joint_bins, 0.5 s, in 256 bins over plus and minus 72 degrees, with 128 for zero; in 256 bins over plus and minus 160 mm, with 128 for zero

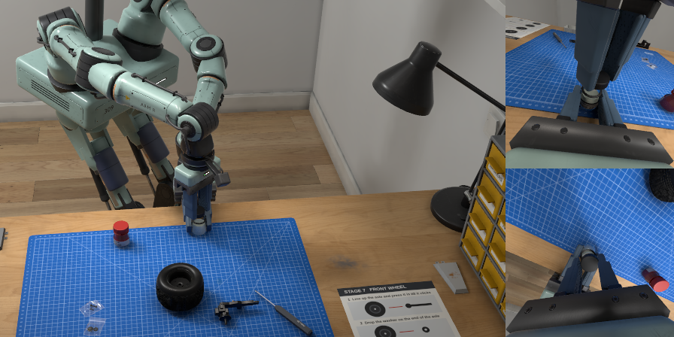R joints 27 63 57 38 -69 87 -172, 529 -339 822, 0 0 -100, -9 -100 0, 31. L joints -14 95 49 53 7 -22 96, 529 -334 772, 67 -67 -34, -71 -71 0, 34. Torso joints 288. Camera 1289 -1287 1798, -45 68 -58, 81 58 5

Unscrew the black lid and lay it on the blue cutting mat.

149 123 133 146 128 121 147 0 128 128 128 128 128 128 128 178 128
